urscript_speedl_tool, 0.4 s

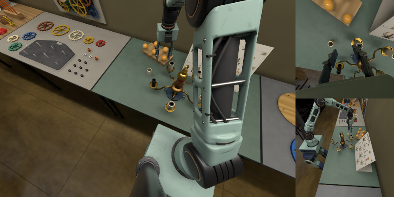R 96 494 534, 0 100 0, 100 0 10, 60. Base. Camera 683, 0 90 44, 100 0 0

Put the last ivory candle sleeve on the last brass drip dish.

speedl(in_tool([0.034, -0.172, 0.101, -0.01, 0.00, -0.24]), a=5)
rq_move(143)
set_base([0.000, 0.000, 0.000])
